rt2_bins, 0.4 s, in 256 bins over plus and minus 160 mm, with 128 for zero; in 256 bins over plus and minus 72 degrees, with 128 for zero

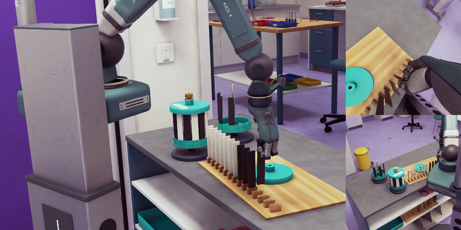R 286 -356 153, 30 52 -80, -40 -69 -60, 0, tips 18 49 120, 22 57 98, 4 60 103. Base. Camera -900 -1119 628, 71 65 -25, 66 -75 -6

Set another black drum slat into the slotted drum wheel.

0 180 155 137 129 128 133 255 129 127 128 128 128 128 128 128 128 128 128 128
